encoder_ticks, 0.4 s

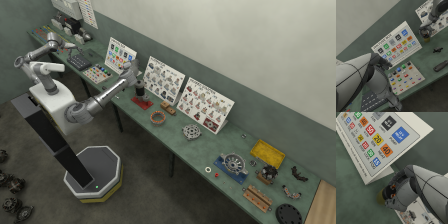R joints 97 21 -103 54 -85 38 -147, 759 102 84, 0 0 -100, 90 44 0, 38, tips 14 22 134, 26 76 135, 6 76 135, -11 46 60. L joints -10 85 44 138 87 -89 43, 433 458 305, 0 0 -100, -100 0 0, 104, tips 9 10 133, 25 -112 135, 6 -113 135, -11 -113 131. Torso joints 704. Base. Camera -121 -1107 1254, 50 43 -76, 67 -74 2
3157,2282,875,2660,1086,2477,371,38,14,22,134,26,76,135,6,76,135,-11,46,60,1938,3017,2544,3620,3035,1034,2533,104,9,10,133,25,-112,135,6,-113,135,-11,-113,131,704,0,0,2048

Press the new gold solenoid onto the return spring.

3250,2320,807,2781,1014,2528,656,23,17,64,119,24,53,128,5,56,127,-11,47,60,1938,3017,2543,3621,3035,1034,2533,104,9,10,133,25,-112,135,6,-113,135,-11,-113,131,704,0,0,2048
